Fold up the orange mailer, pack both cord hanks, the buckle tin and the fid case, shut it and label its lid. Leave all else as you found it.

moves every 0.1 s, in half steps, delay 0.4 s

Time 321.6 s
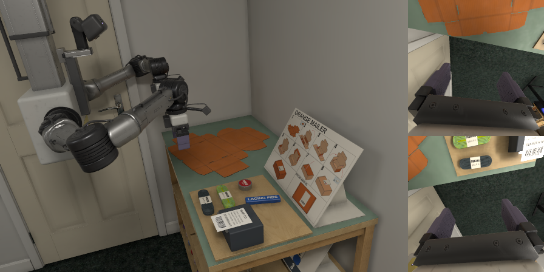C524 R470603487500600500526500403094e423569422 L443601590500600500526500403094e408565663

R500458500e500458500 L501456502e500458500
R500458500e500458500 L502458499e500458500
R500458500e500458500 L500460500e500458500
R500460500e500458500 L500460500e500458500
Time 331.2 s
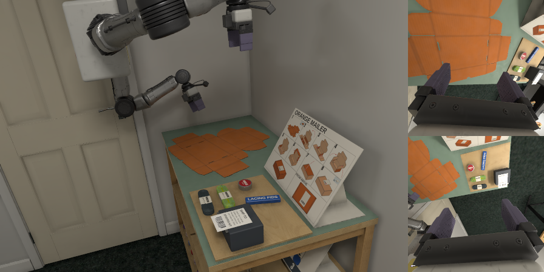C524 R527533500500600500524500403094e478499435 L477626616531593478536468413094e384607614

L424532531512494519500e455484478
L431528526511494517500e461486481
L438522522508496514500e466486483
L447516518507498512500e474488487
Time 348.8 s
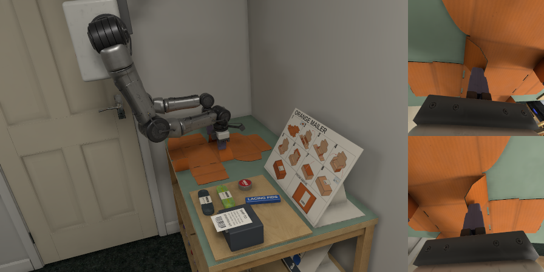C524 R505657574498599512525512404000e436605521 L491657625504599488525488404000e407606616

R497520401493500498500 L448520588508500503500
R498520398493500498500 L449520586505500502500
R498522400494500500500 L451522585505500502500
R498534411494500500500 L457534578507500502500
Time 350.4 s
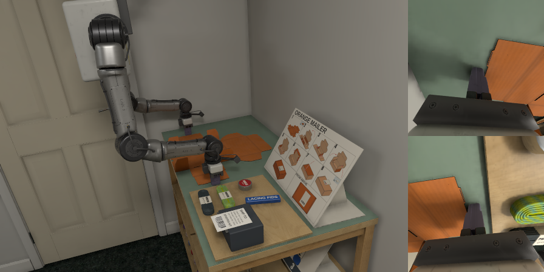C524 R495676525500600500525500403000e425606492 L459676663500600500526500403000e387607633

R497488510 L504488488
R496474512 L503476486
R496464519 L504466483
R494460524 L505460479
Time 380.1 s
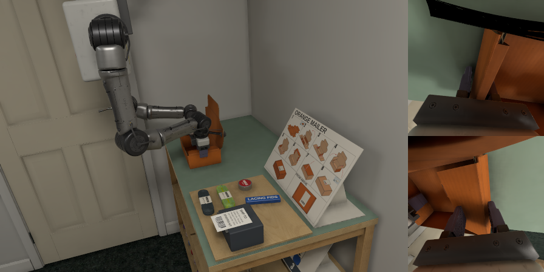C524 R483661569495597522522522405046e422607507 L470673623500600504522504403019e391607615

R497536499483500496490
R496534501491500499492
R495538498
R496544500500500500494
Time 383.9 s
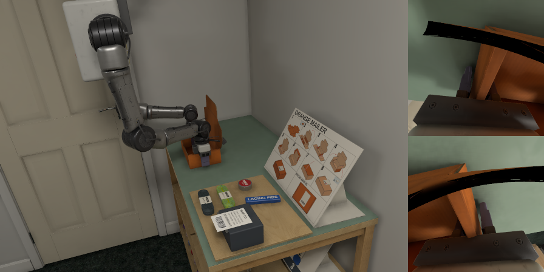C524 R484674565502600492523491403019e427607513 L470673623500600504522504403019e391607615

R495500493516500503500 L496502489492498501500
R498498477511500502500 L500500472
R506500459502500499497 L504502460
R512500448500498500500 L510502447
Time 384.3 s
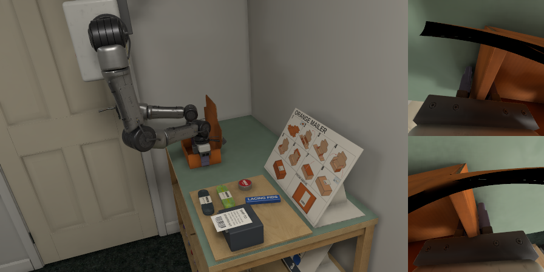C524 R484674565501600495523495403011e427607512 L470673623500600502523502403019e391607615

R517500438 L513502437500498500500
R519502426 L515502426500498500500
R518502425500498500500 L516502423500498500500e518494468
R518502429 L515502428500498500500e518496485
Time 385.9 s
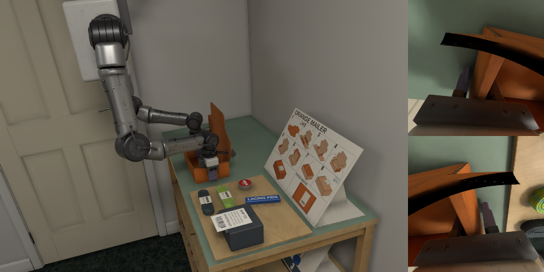C524 R492673533500600500526500403032e427605489 L477673590500600500526500403032e399605604

R499432498 L499436503
R503412490500498500500 L497414510
R505412479500492500539 L494410524
R506440466500468500500 L486432552
R506470455500446500500 L477456579500500500500
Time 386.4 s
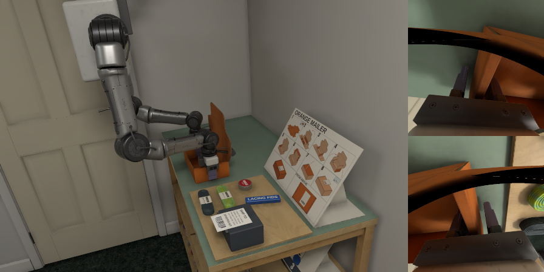C524 R492668534500600500526500403032e426605487 L476668590500600500526500403032e397605603

R510490447500436500500 L470476590
R512500440500432500500 L472488590
R515506437500432500500 L479494574
R517510438500432500500 L484496555
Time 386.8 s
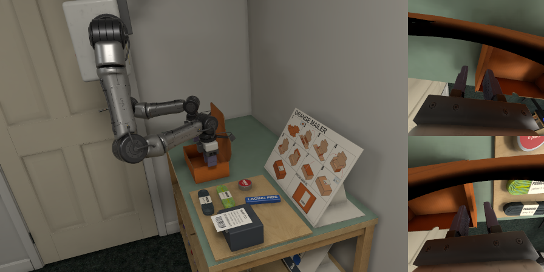C524 R493652528500600501542500409032e429601476 L474651599500600500526500403032e392606608

R520514439500434500500 L491500531
R520518441500434500500
R523520442500434500500 L500500500
R524520444500434500500
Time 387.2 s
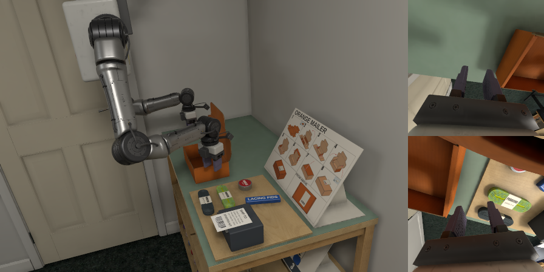C524 R496652515500600501581500441053e436593460 L469648616500600500526500403032e387607616

R524520446500434500500
R521518449500440500500
R514512469500464500500
R503504490500488500500
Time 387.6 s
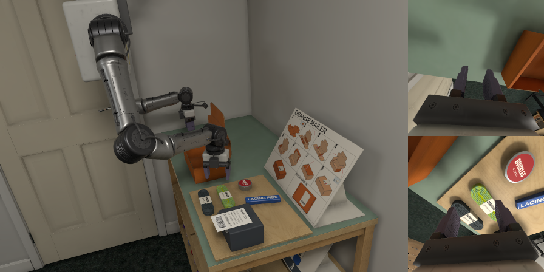C524 R500656502500600501599500489071e443584450 L468648618500600500526500403032e386607617

hold
R500500500
hold
hold
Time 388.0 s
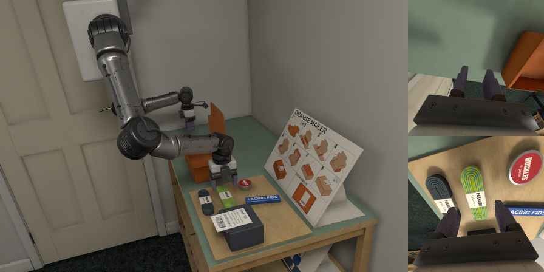C524 R504659493499600500597501523071e446580447 L468648618500600500526500403032e386607617

R501500502
R501500502 L503500501
R501500502
hold
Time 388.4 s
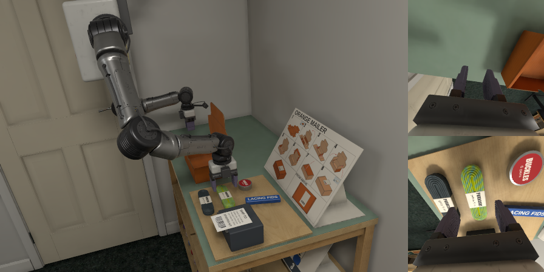C524 R504659494499600500597500524071e446580447 L468648618500600500526500403032e386607617

hold
R498528501
R499556503
R498558505
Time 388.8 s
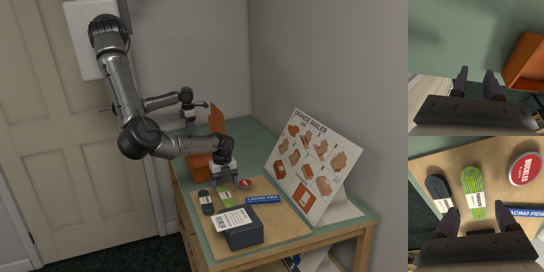C524 R504659494500600500597500524071e446580447 L468648619500600500526500403032e387607617

R501544502
R500524500
R500508500
hold
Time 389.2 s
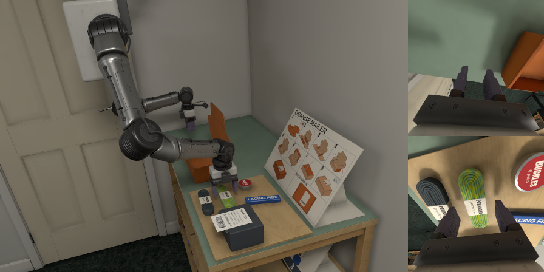C524 R504668494499600500597501524071e446584452 L468648619500600500526500403032e387607617

R500498500500500500467
R500498500
hold
hold
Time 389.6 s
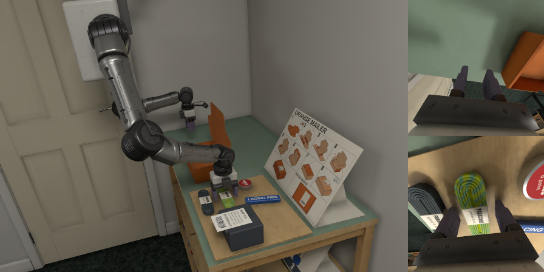C524 R504672494499600500597500524071e446585453 L468648619500600500526500403032e387607617

hold
hold
hold
hold
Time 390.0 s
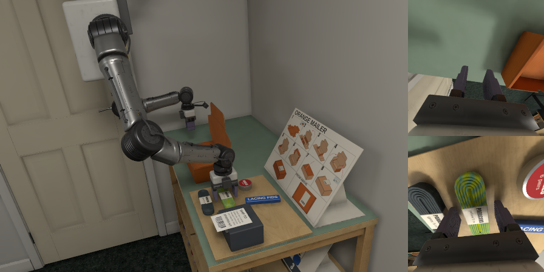C524 R504671494499600500597501524060e446585453 L468648619500600500526500403032e387607617

R500496500
R499470503
R498440505
R489426521
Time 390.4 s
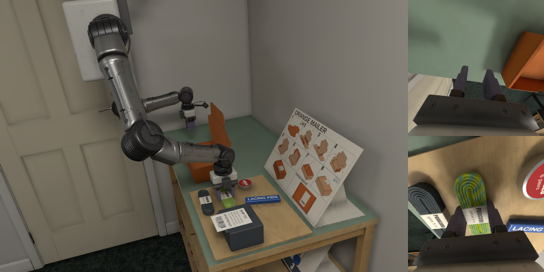C524 R504671494499600500597501524042e446585453 L468648619500600500526500403032e387607617

R478430545500500500500
R469450570
R464468584
R466482592e495538544
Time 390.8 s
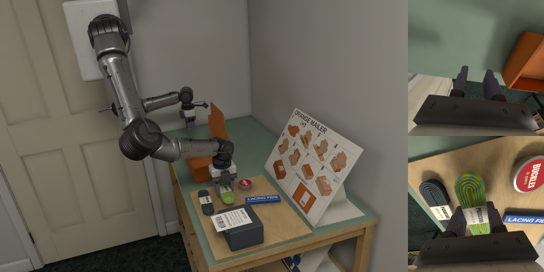C524 R503660496500600500597500524042e446581448 L468648618500600500526500403032e387607617

R473490593500498500500
R481496597
R488498599 L500500500
R491500600
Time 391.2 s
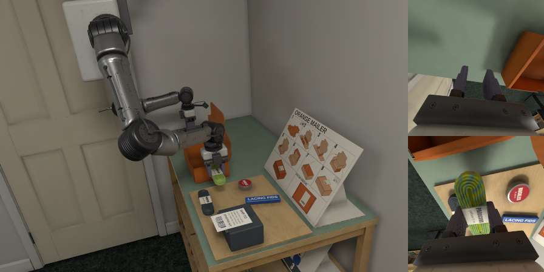C524 R496652513500600500597500524042e445585453 L468648619500600500526500403032e387607617

R491500600
R492500597
R492502597
R491502595500498500500
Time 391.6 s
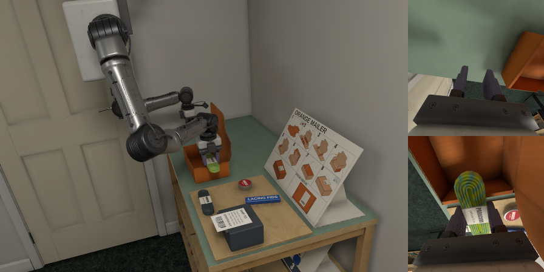C524 R492652535500600500597500524042e447594468 L468648619500600500526500403032e386607617

R490500593
R493500582
R494500564
R496500536
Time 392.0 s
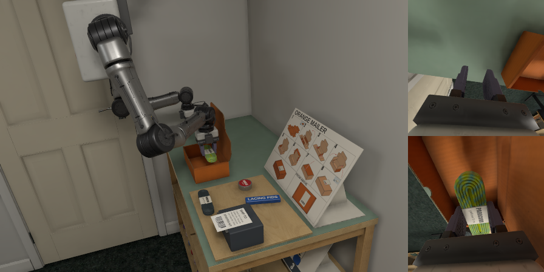C524 R490652557500600500597500525042e451600486 L468648619500600500526500403032e386607617

hold
hold
hold
hold
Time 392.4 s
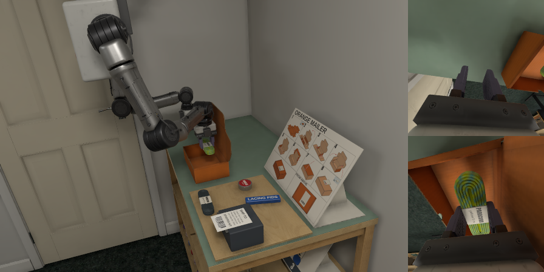C524 R489652571500600500597500525042e452601498 L468648619500600500526500403032e386607617

hold
hold
hold
hold
R499532498
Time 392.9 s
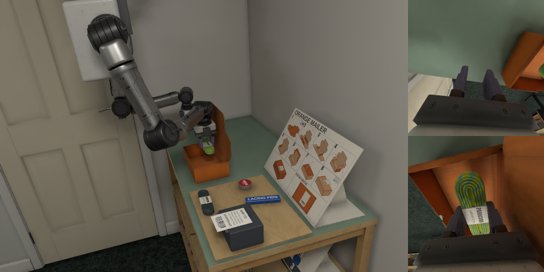C524 R489652571500600500597500525042e452601498 L468648619500600500526500403032e386607617

R501562497
R499574498
R500570500
R499558498
R499542498500500500510
R500522500500500500508
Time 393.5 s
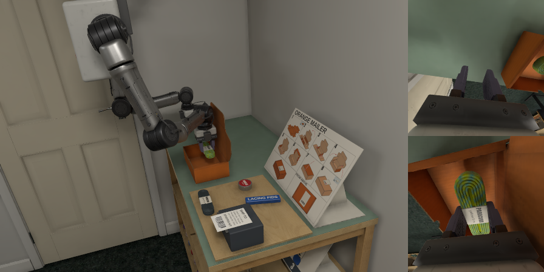C524 R489661570500600500597500525042e451602500 L468648619500600500526500403032e386607617

hold
hold
R501494497
R499464498
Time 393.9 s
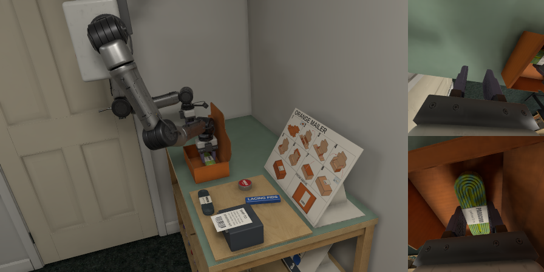C524 R488673570499600500597501525042e450603502 L468648619500600500526500403032e386607617

R501430497
R503412486e499496468
R504410466500502500521
R503438435
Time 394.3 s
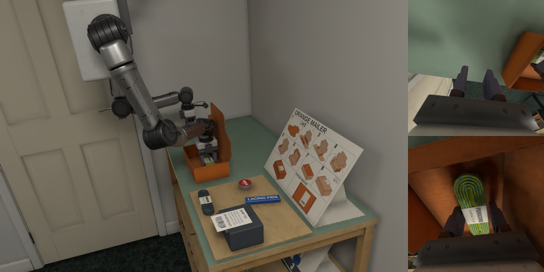C524 R489672570500600500597500525050e450602501 L468648619500600500526500403032e386607617

R507470405500502500500
R508492392
R509498389501502502500
R511502389501504502500
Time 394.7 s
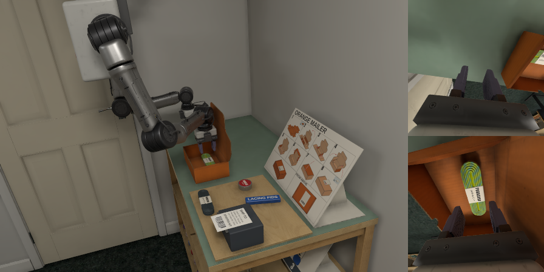C524 R489653565500600500597500524050e450601491 L468648619500600500526500403032e386607617

R509502389
R508502390498502501500
R505504393498502501500
R496510394500502500500
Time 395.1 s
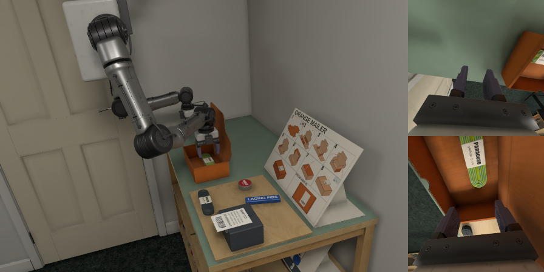C524 R491651542500600501597500523071e447595470 L468648619500600500526500403032e386607617

R486518394500502500500
R474524397500504500500e461456436
R468528405
R467526418500502500500
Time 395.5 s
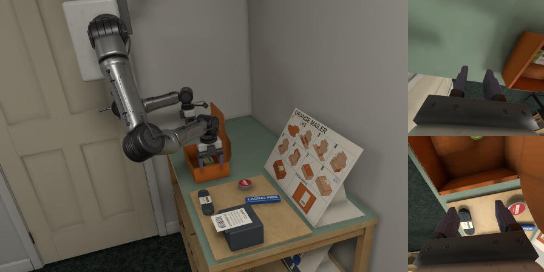C524 R493652518499600500598500521071e443585453 L468648619500600500526500403032e386607617

R474520433
R486512463
hold
hold
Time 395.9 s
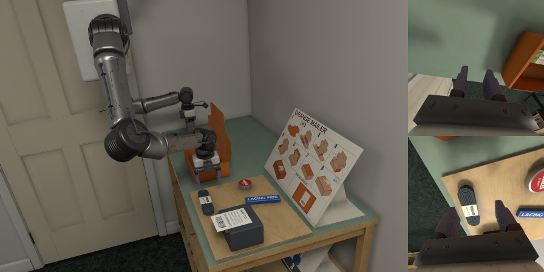C524 R487657496499600500598501519071e436576440 L468648619500600500526500403032e386607617

hold
R499528496
R497556493
R496558495
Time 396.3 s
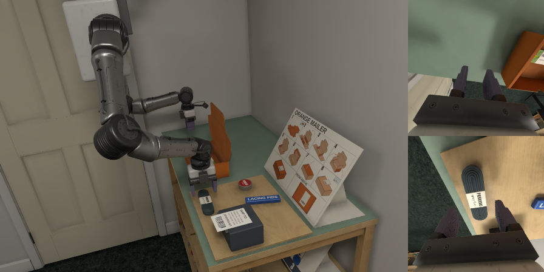C524 R485659489500600500598500519071e435573438 L468648619500600500526500403032e386607617

R499544496
R500524496
hold
R500500500
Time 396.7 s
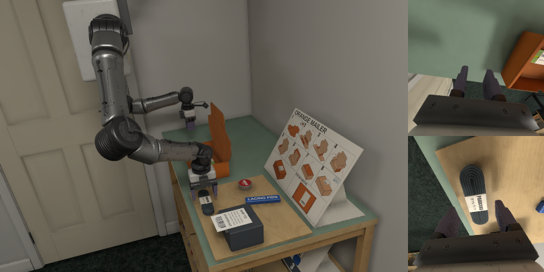C524 R484667488499600500598501519071e434578441 L468648619500600500526500403032e386607617

R500500500499500498467
hold
hold
hold
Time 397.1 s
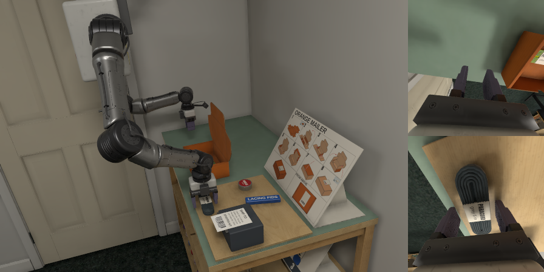C524 R484672487499600500598500519071e434579442 L468648619500600500526500403032e386607617

hold
hold
hold
hold
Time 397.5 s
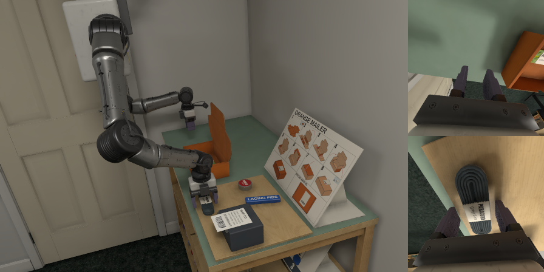C524 R484672487500600500598500519068e434579442 L468648619500600500526500403032e386607617

hold
hold
R501494502501500502495
R501466502
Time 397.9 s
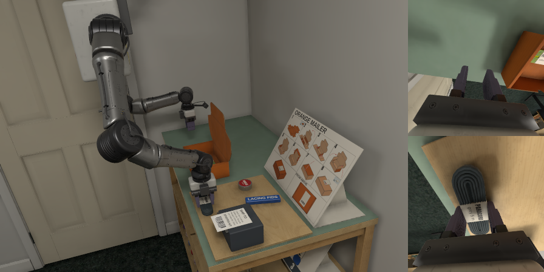C524 R484672487500600500598500519042e434579442 L468648619500600500526500403032e386607617

R505436507
R512426527
R521432554
R528452579500498500500
R533472592
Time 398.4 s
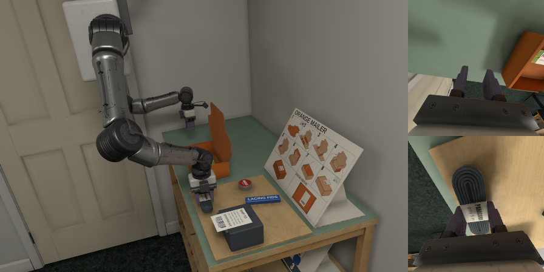C524 R485664488500600500598500519042e435576439 L468648619500600500526500403032e386607617

R527484599500498500500e525554565
R515488601
R495494600500496500500
R480498600
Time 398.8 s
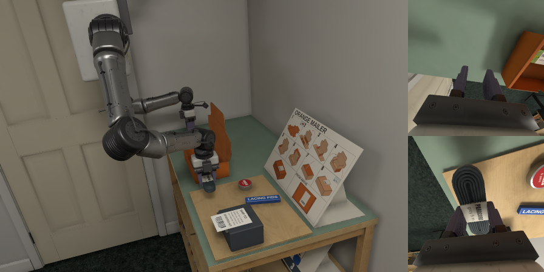C524 R490653503500600500598500520042e440580445 L468648619500600500526500403032e386607617

R471500599500498500500
R467500598500498500500
R464500597
R464500597502498499500
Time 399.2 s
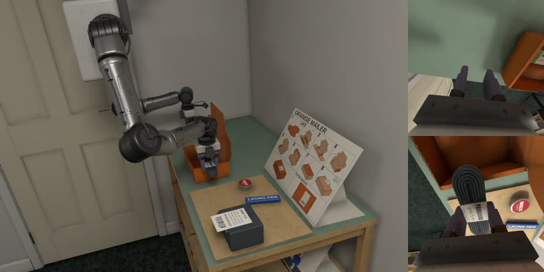C524 R490652526500600500598500522042e444590460 L468648619500600500526500403032e386607617

R466502596502496499500
R467502594
R472500583500498500500
R475500565
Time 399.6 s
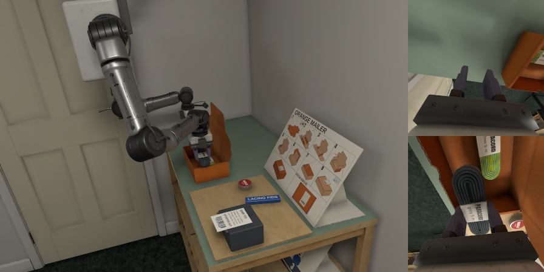C524 R482652547500600500597500523042e444598475 L468648619500600500526500403032e386607617

R486500535e492510535
hold
hold
hold
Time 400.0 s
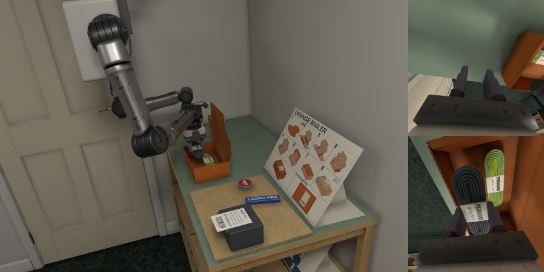C524 R475652565500600500597500525042e443603490 L468648619500600500526500403032e386607617

R501530497
R502560495
R501570491
R502566493
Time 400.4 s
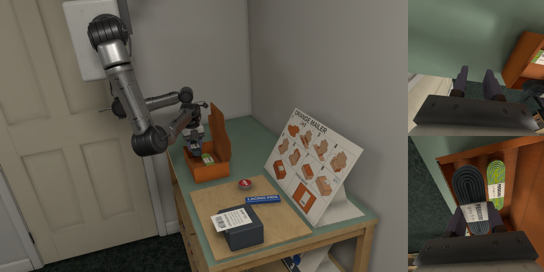C524 R475652567500600500597500525042e442603492 L468648619500600500526500403032e386607617

R500554496
R501540497
R508524499
R516510503
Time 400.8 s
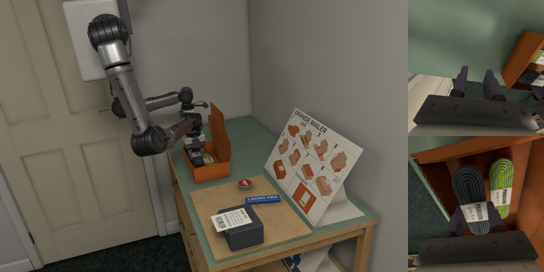C524 R475666565500600500597500525042e441604493 L468648619500600500526500403032e386607617

R519504504
R517504504500500500510
R510502503500500500508
hold
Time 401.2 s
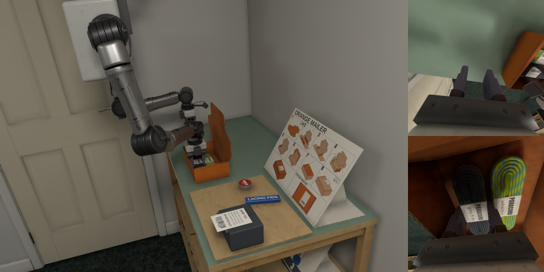C524 R477672565500600500597500525042e442604495 L468648619500600500526500403032e386607617

hold
hold
hold
R500494500
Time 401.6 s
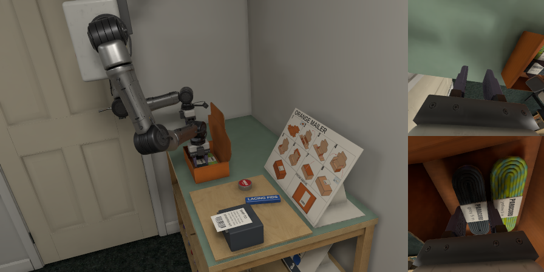C524 R479673566500600500597500525042e443604496 L468648619500600500526500403032e386607617

R500468500
R501438497
R504418488
R508412476500500500535
